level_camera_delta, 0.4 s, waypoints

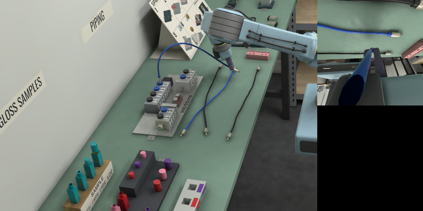R 127 1037 1786, 25 97 1, 7 -2 100, 8. Base. Camera 1901, -8 55 83, 99 15 0

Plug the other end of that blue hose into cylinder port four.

R418466486509513548492 B500500500
